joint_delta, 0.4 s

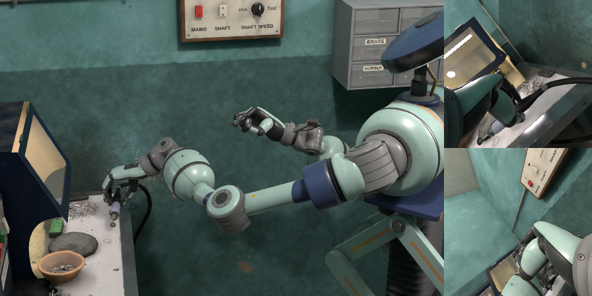R joints 34 4 -54 124 -25 -45 112, 466 161 306, 32 95 2, 84 -30 46, 0, tips 21 44 80, 17 47 124, 6 43 74, -10 40 66. L joints 62 26 -53 66 6 -76 65, 768 314 59, 23 21 -95, -78 -54 -31, 17, tips 14 -28 124, 21 -61 125, 4 -60 125, -12 -59 120. Torso joints 289. Camera -556 1629 1015, 54 -74 -40, -81 -59 -1

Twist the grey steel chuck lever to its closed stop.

R500501500502501500500500t500500500i500501500m500500500r500500500 L551449549294610605404485t502476492i499513495m500508497r500501500
